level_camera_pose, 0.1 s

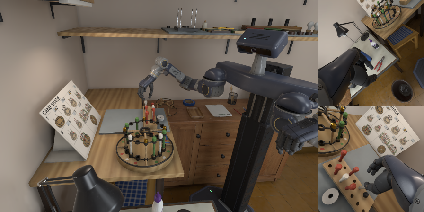R -66 473 1085, 0 100 -1, -86 0 -50, 28, tips 15 25 125, 23 68 125, 6 68 126, -10 41 66, -21 40 59. L 447 407 504, 0 100 1, 100 0 -6, 7, tips 15 -31 125, 15 -62 125, 6 -44 74, -10 -41 66, -21 -39 59. Base. Camera 639, 1 44 90, 100 -3 0
R483618521500600499414500450028t500500500i500500500m500500500r500500500l500500500 L612602376500600501600500494007t500500500i500500500m500500500r500500500l500500500 B500500500

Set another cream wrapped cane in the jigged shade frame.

R482620528500600500410500457028m500501500 Li499500500
